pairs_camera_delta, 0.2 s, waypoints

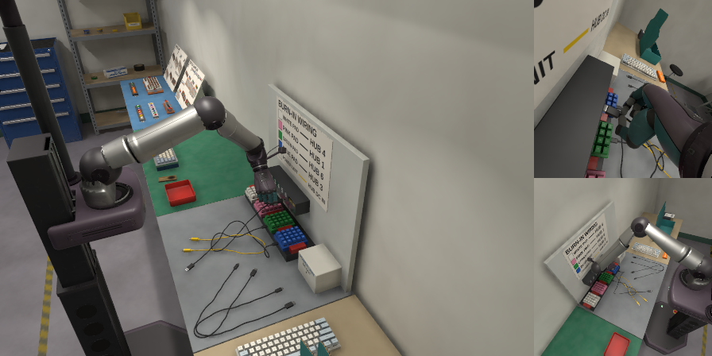R 27 99 1466, 20 85 49, 20 46 -87, 0, tips 18 36 106, 19 51 108, 7 43 71, -10 40 63, -22 40 57. Base. Camera 1838, -2 -84 -54

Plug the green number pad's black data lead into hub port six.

position x=+1 y=+2 z=-4 rotation rx=-1.1 ry=-6.1 rz=-1.9 grip=+1 thumb thumb_x=+1 thumb_y=+4 thumb_z=-2 index index_x=+1 index_y=-4 index_z=-2 middle middle_x=+0 middle_y=+0 middle_z=+0 ring ring_x=+0 ring_y=+0 ring_z=+0 little little_x=+0 little_y=+0 little_z=+0 | base forward=+0 left=+0 turn_left=+0.0
